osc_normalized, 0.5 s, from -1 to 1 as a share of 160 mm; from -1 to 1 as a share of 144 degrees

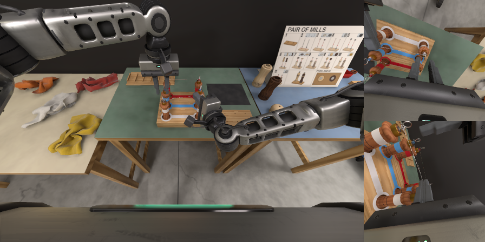R 461 -55 161, 94 33 -13, 14 0 99, 0. L 461 72 190, -1 5 -100, -11 99 5, 22. Base. Head 0 55. Camera 112 0 490, 57 0 -82, 0 -100 0

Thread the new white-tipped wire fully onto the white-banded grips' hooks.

[0.020, -0.006, -0.024, 0.003, 0.255, 0.000, 1.00, -0.096, 0.181, 0.078, 0.000, -0.006, 0.112, 0.45, 0.000, 0.000, 0.000, 0.000, 0.000]
